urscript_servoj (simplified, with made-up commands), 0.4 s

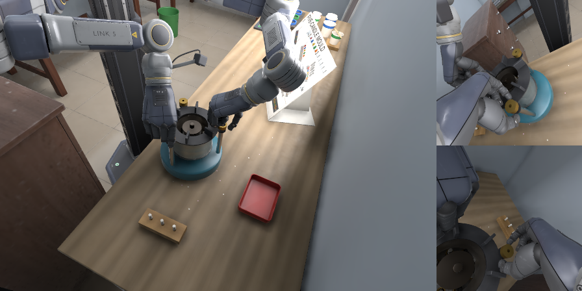R joints 19 96 -101 108 58 -93 115, 459 -61 171, 0 1 -100, 92 -40 0, 19, tips 15 23 124, 15 71 125, 7 43 74, -10 40 66, -21 39 59. L joints 24 85 -87 61 121 -94 -96, 489 85 172, 0 0 -100, 69 72 0, 19, tips 15 -23 124, 15 -71 126, 7 -44 74, -10 -40 66, -22 -39 59. Torso joints 587. Base. Camera 847 -221 649, -48 41 -77, 55 83 10
right: servoj([0.3267, 1.6741, -1.7564, 1.8825, 1.0144, -1.6227, 2.0059])
right: rq_move(205)
right: set_thumb([0.015, 0.023, 0.124])
right: set_index([0.015, 0.071, 0.125])
right: set_middle([0.007, 0.043, 0.074])
right: set_ring([-0.010, 0.040, 0.066])
right: set_little([-0.021, 0.039, 0.059])
left: servoj([0.4234, 1.4815, -1.5232, 1.0597, 2.1101, -1.6403, -1.6757])
left: rq_move(204)
left: set_thumb([0.015, -0.023, 0.124])
left: set_index([0.015, -0.071, 0.126])
left: set_middle([0.007, -0.044, 0.074])
left: set_ring([-0.010, -0.040, 0.066])
left: set_little([-0.022, -0.039, 0.059])
set_torso([0.587])
set_base([0.000, 0.000, 0.0000])

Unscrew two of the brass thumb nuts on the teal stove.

right: servoj([0.3262, 1.6742, -1.7570, 1.8803, 1.0155, -1.6213, 2.0006])
right: rq_move(224)
right: set_thumb([0.015, 0.028, 0.124])
right: set_index([0.015, 0.065, 0.125])
right: set_little([-0.022, 0.039, 0.059])
left: servoj([0.4244, 1.4812, -1.5235, 1.0593, 2.1085, -1.6386, -1.6725])
left: rq_move(222)
left: set_thumb([0.015, -0.027, 0.125])
left: set_index([0.015, -0.064, 0.126])
left: set_middle([0.007, -0.044, 0.075])
